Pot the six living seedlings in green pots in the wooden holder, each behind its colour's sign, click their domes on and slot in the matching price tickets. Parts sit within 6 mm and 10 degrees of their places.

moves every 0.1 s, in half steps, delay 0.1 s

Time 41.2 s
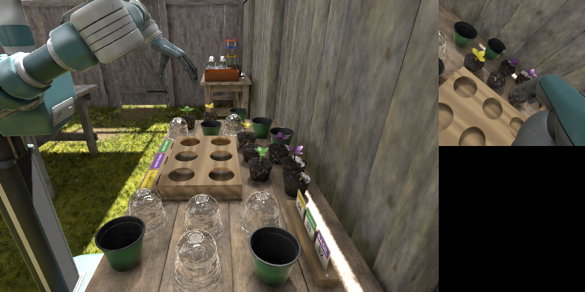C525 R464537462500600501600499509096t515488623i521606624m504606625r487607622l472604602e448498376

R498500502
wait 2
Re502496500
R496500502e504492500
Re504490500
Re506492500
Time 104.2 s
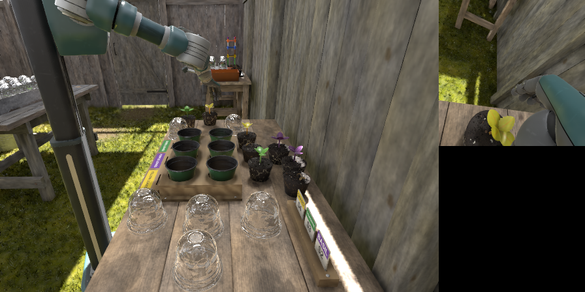C525 R487585572500600500542500591096t515490624i522603625m504603626r487604622l472601604e478515469

R500562496
R500574498500502500500e477530515
R500570500t500507501i499493501m500495500r500496499l500495502e473534516
R500560500t500513501i499487501m500489500r500490499l500491504e469538512
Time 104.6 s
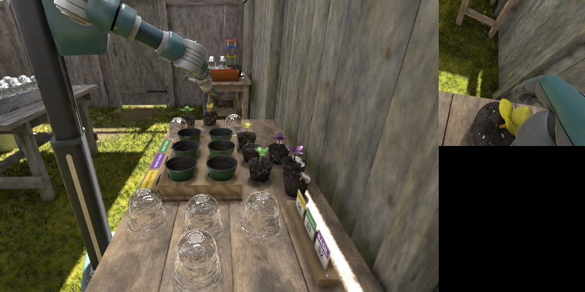C525 R487597571500600500543500590096t515491624i521603625m504603626r487604622l472601604e474520470

R498542500t500512500i500488500m500489500r500489500l500490504e472534508
Rt500509500i500491500m500489500r500489500
Rt500501500i500502500m501500500r500495500l499501500
Rt500504501i500501500m500502500l499504499
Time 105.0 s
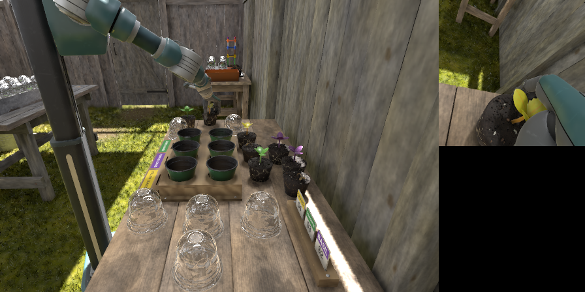C525 R487604571500600500543500590072t515503625i521590626m504589626r487590622l473587610e470526472

hold
Rt500506500i500496500m500498500r500497500l500499500
Ri500495500
Rt500503500
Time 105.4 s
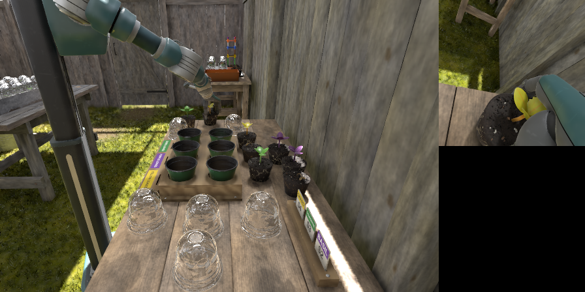C525 R487604571500600500543500590071t515505625i521592625m504591626r487588621l472589609e470526472

Rt500504500i500495500m500498500r500498500l500499500
Rt500505500i500495500
Rl500499500
R496500498t501506500m500498499r500499500l500499500
hold
Rt501506500i499494500m500498500r500498500l500499500
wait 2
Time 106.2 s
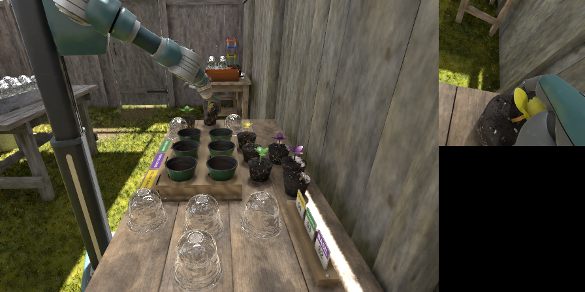C525 R487604571500600500543500590069t515506625i521590625m504589625r488585621l472586609e470526471

R498464494
R495430484
R494408458500504500500
R488416431500506500500
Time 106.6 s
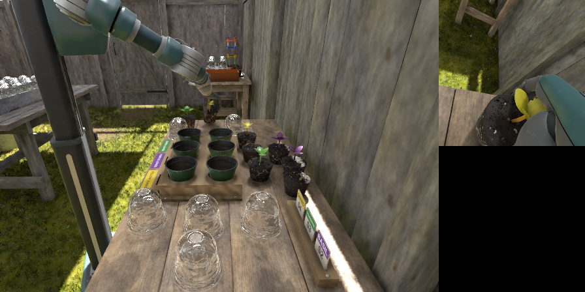C525 R487598570500600500543500590069t516505625i521590625m504589625r488584621l472586609e473524468

R487430407500508500500e539478402
R486446395500510500500e530480396
R484462389498512500500e520486393
R482472387498510500500e510490391
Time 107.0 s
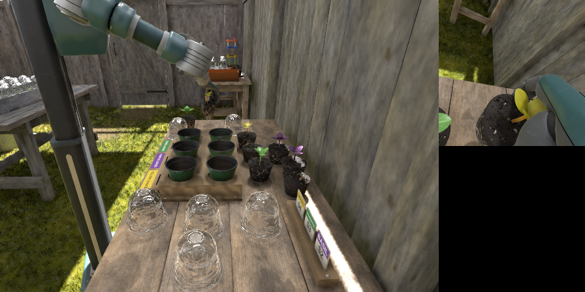C525 R485584554501600501548499588069t516505625i521590625m504589625r488584621l472586609e480519450

R482480385498510502500e502492392
R484484383498512502500t499506500e494490390
R484486383498512500500e486488391
R482486385498512500500e480484391
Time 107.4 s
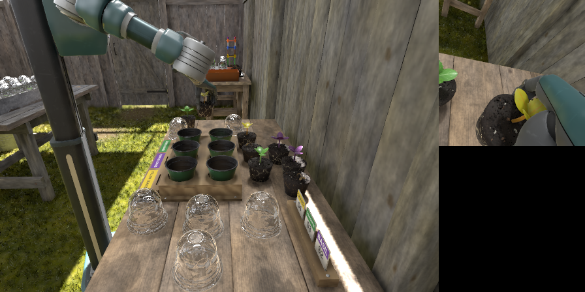C525 R482579530500600501555499584069t515505625i521590625m504589625r488584621l472586609e481518427

R482488385498510500500e474478391
R484488387500512500500e466474390
R484488387500512502500e458468390
R482488387498512502500e452462392
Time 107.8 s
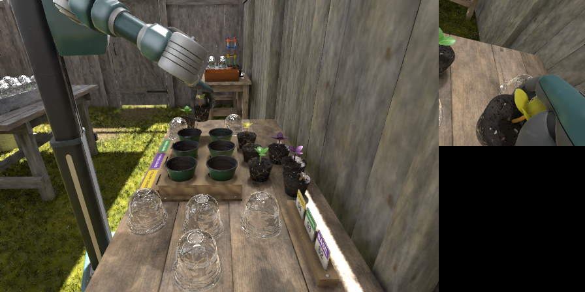C525 R480576507501600501561499579069t515505624i521590625m504589625r488584621l472586609e476514405

R484486385498510500500e444454393
R482486387498510500500e436448395
R484486387500512500500e428438400
R484486387500512500500
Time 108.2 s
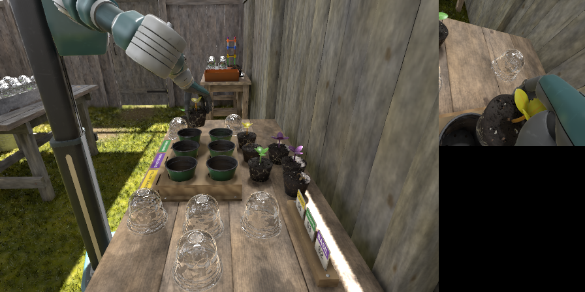C525 R477574486500600501567499575069t515505624i521590625m504589625r488584621l472586609e465506384

R484488387498512500500
R484486387498512500500
R484488387500512500500
R484488387500512500500
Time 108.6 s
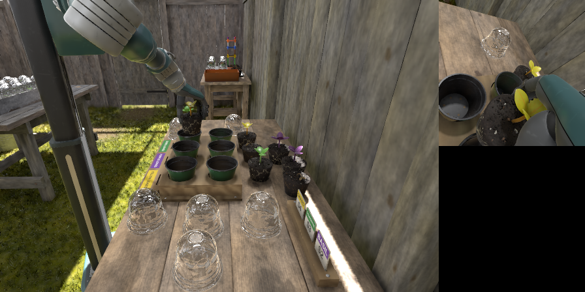C525 R474572460500600500573500568069t515505624i521590625m504589625r488584621l472586609e448491366

R484492387500510500500t501507500
R486496389500510500500
R486506391498512500500
R486514399498512500500e427450490
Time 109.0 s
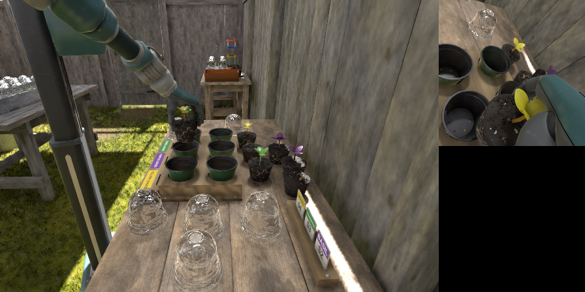C525 R471570436501600501578499562069t515506624i521590625m504589625r488584621l472586609e429473358

R490528422500508500500
R493536452500506500500
R497528480
R500512494
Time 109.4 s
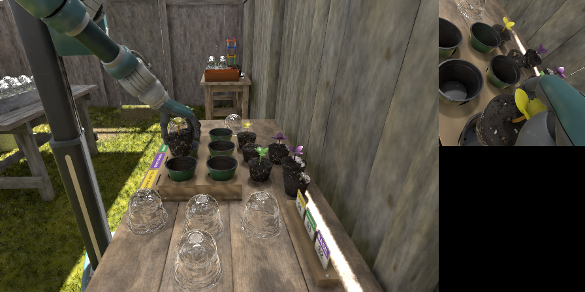C525 R469575420501600501582499557069t515506624i521590625m504589625r488584621l472586609e419468356

hold
hold
hold
hold
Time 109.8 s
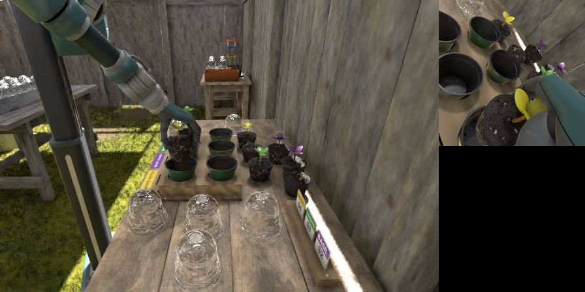C525 R469577419500600500582500557069t515506624i521590625m504589625r488584621l472586609e419469356

hold
R500500506
hold
hold
hold
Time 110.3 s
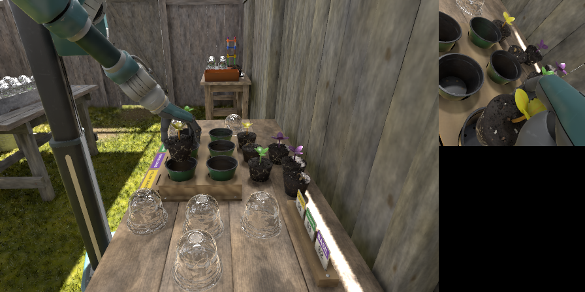C525 R470577419500600500582500557069t515506624i521590625m504589625r488584621l472586609e420469356

R498530496
R499564490500500502500t500505500i500496500
R500578492t500502500i500499500m500499500
R500568496t500499500i500501500m500501500r500501500e547538509
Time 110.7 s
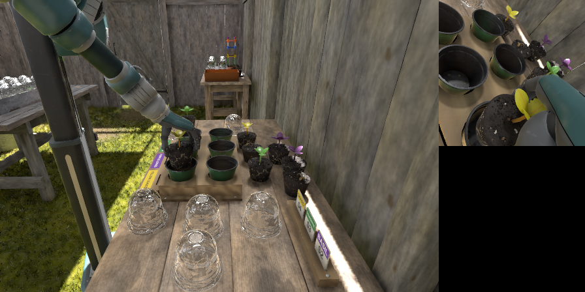C525 R470585418500600500582500557069t515505624i521590625m504589625r488584621l472586609e422473356

R498540502t500499500i500501500m500502500r500502500l500502500
Rt500498500i500502500m500502500r500503500l500501500
Rt500498500i500503500m500505500r500503500l500502500
Rt500494500i500505500m500508500r500507500l500507498
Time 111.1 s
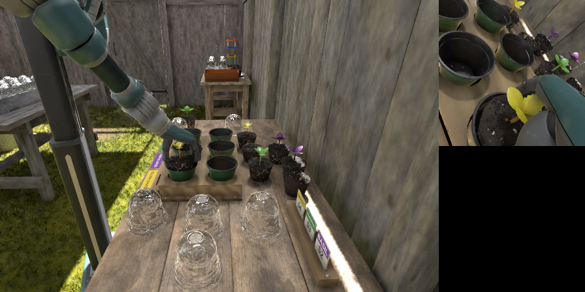C525 R469592418500600500582500557072t515503624i521592625m504589625r487586621l472587609e428479357

Rt501489500i500507500m500513500r500512500l500512496
Rt501489499m500515500r500511500
Rt500495499m500514499r500507500
Rt500501500m500504499
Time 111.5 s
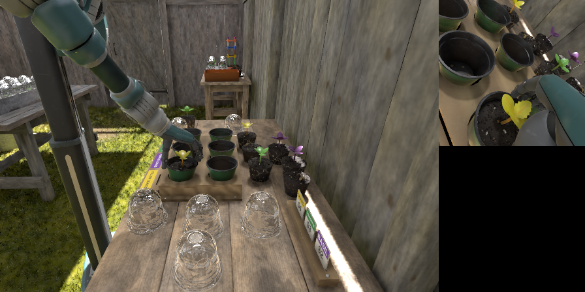C525 R469592418500600500582500557094t515492624i521599625m504602625r487598622l472598606e428479357

Rm500497500
R500482502t500498500i500504500m500499501r500504500l499505498
R500450502
R514430505500496498500r500503500l500503498
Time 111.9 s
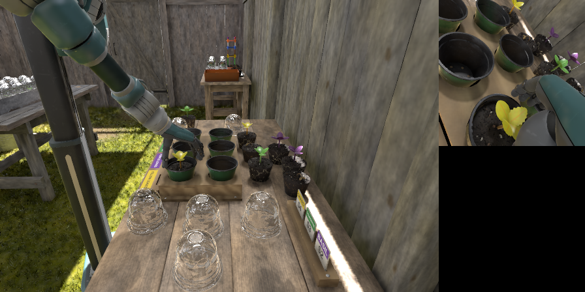C525 R470590418500600500582500557096t515491624i521603625m504603625r487602622l472601604e428478357

R539430510500490498500
R563444515500484500500
R573464516500482500500
R577480520500482498500
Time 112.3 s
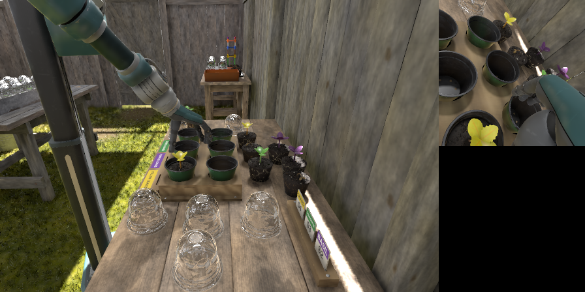C525 R478578419499600500578501563096t515490624i521604625m504604625r487604622l472602603e426470357

R575488520500484498500e547512513
R569494518500486498500e541520512
R565496516500486496500
R561500515500486498500
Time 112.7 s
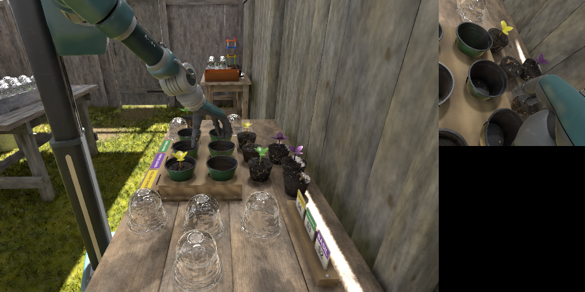C525 R492576423499600500570501571096t515490624i521604625m504604625r487604622l472602603e435471360

R575502516500484498500
R591506521500480498500
R603508524500476498500
R606508526500474498500
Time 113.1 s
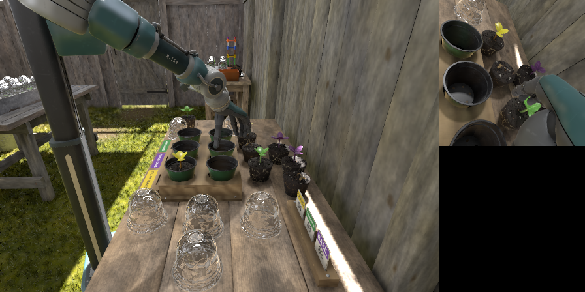C525 R509577426499600500561501579096t515490624i521604625m504604625r487604622l472602603e439485361

R601512525500474496500
R595516523500476496500
R577522518500482498500
R555528513498488498500
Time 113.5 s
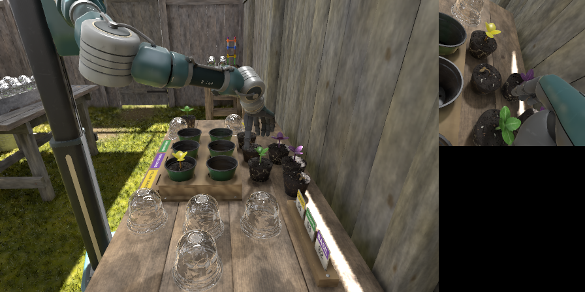C525 R529581431500600501547500588096t515490624i521604625m504604625r487604622l472602603e448508371

R528524506498492498500
hold
hold
hold
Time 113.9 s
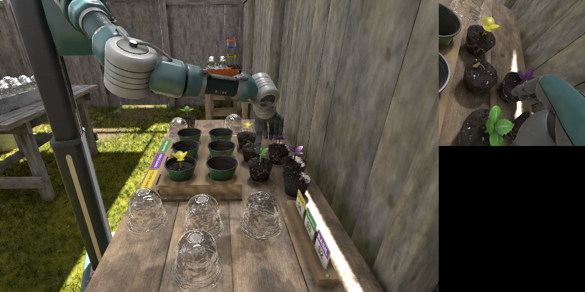C525 R535585432500600500542500591096t515490624i521604625m504604625r487604622l472602603e454516379

hold
R492524502
R488550503
R486572503
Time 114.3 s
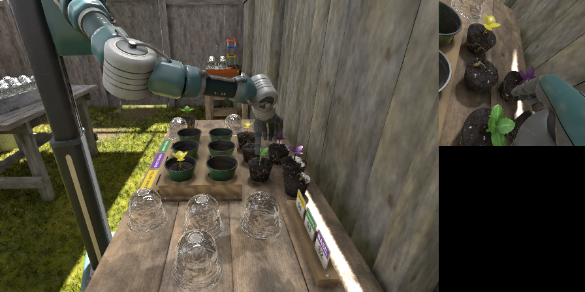C525 R534587432500600500542500591096t515490624i521604625m504604625r487604622l472602603e454516379

R494574500t500504501i500498501m500497500r500498500l500502499
R496568502500502500500t500510501i500492501m500492500r500492500l500498501
R498554500t500513500i500489500m500488500r500488500l500495503
R498530500t500510500i500490500m500488500r500489500
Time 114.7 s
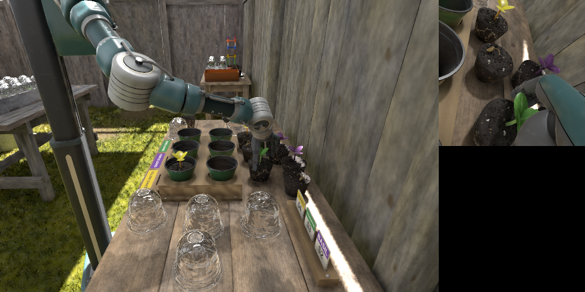C525 R533602432499600500543500590085t515498625i521597626m504598625r487598622l472602603e453523384

Rm501500500r500496500l500496502
Rt500501500i500502500m500502500r500498500l500493503
Rt500504501i500501500m500501500
hold
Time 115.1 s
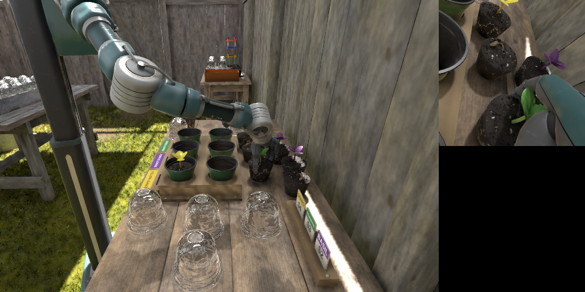C525 R533604432500600500543500590075t515503625i521593626m504594625r487591622l472594607e453525386

Rt501505500i500496500m500496500r500497500l501496501
hold
hold
Rt500506500i500496500m500497500r500498500l500498501
R496482502r500498500e501486490
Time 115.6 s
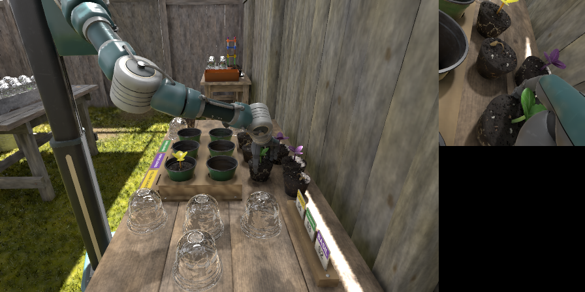C525 R533604432500600500543500590071t515505625i521591625m504591625r487587622l473589609e453525386

R494452504t500507500r500498500l500498500
R493418510m500497500
R483402523
R472402540
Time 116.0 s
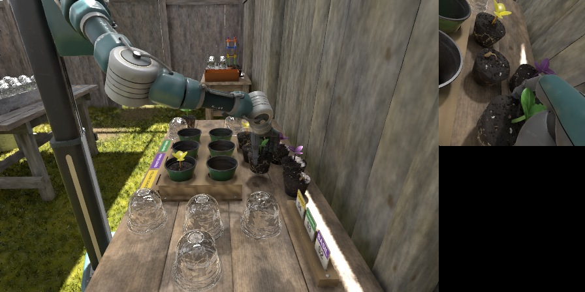C525 R532594433500600500543500590070t515506625i521591625m504590625r488585622l473587609e453520381

R461414558
R452434573500498500500
R446452583
R441470589
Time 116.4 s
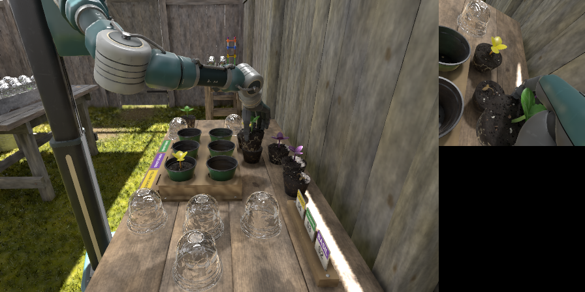C525 R525579445500600499543500590070t515506625i521590625m504590626r488585622l473587609e452512376

R439482593
R439492595502500502500
R439494593
R439498591
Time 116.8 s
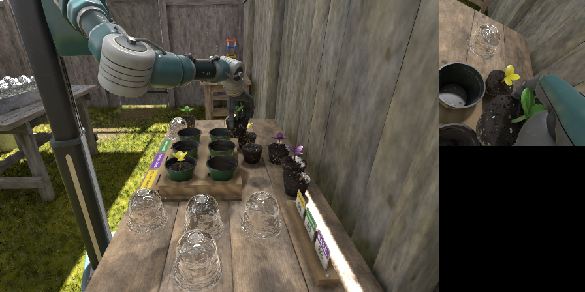C525 R514576463500600500543500590069t515506625i521590625m504590626r487585622l473587609e453514377

R443498587
R450502577
R461506560
R474508537
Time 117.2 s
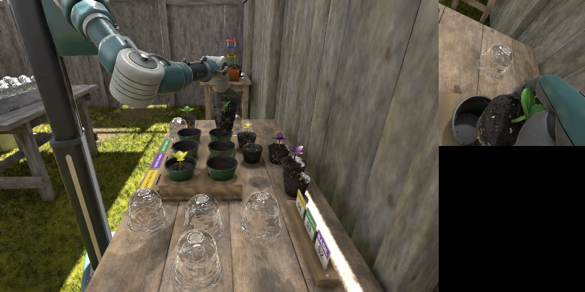C525 R504576478500600500543500590069t515506625i521590625m504590626r488585622l473587609e455522384

R485506517
R494500504
hold
hold
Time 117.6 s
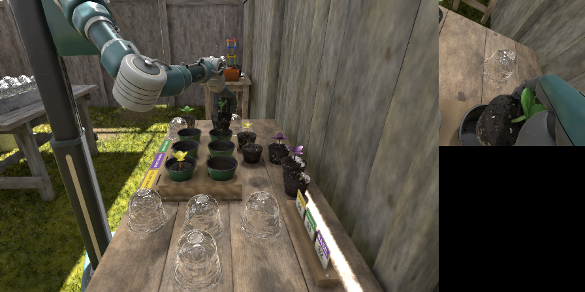C525 R501577483500600500543500590069t515506625i521590625m504590626r488585622l473587609e455525387

R496530502
R496562504t500504500m500498500
R494578502t500501500i500499500m500499500
R498564502t500499500i500501500m500501500r500501500
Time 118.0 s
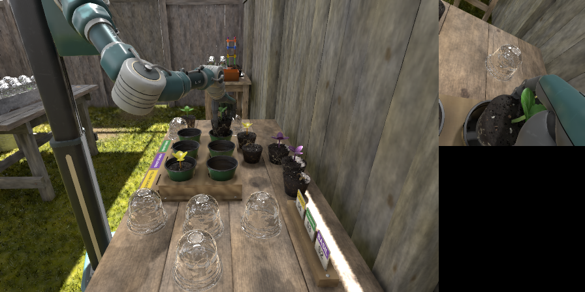C525 R501585483500600500543500590070t515505625i521590625m504590626r487585622l473587609e454527388

R498538500t500499500i500502500m500502500r500502500l500502500
R498514502t500499500i500502500m500502500r500503500l500503500
Rt500498500i500503500m500503500r500503500l500503500
Rt500494500i500505500m500506500r500507500l500505498
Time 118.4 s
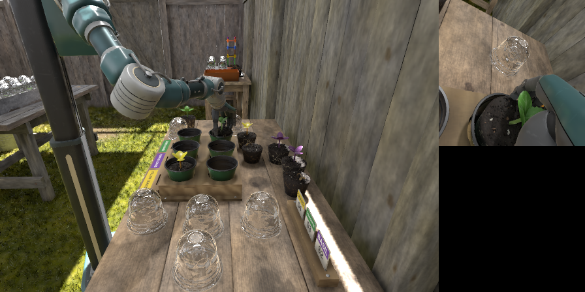C525 R501592483500600500543500590074t515503624i521593625m504592626r487588622l472590609e453530389

Rt500490500i500506500m500509500r500511500l500509496
Rt500492500m500505500r500510500l500507497
Rt500497500l499507497
hold
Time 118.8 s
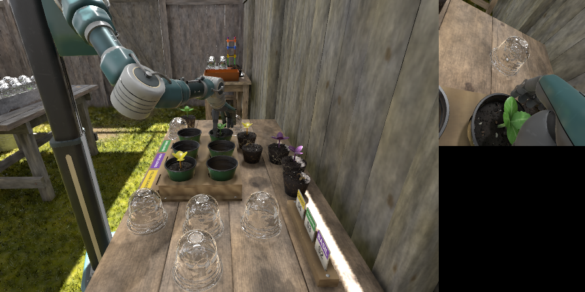C525 R501592483500600500543500590091t515494625i521599625m504600626r487599622l473596607e453530389

hold
hold
R496468502t500496500i500503500m500503500r500503500l500503498
R502438504500498500500t500496499r500504500l500504498e517472489
R525424513500494500500i500503500m500503500
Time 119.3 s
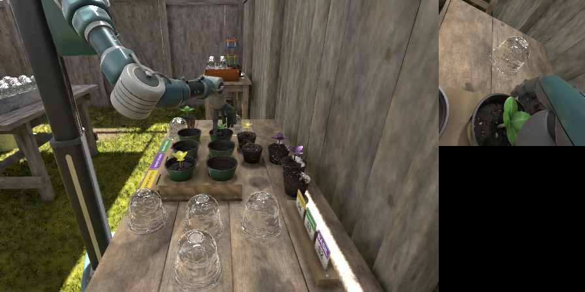C525 R501590483500600500543500590092t515494624i521601625m504601626r487601622l472599605e453530389

R551436521500490500500
R576462536500486500500
R588488541500484500500
R588510541500484500500
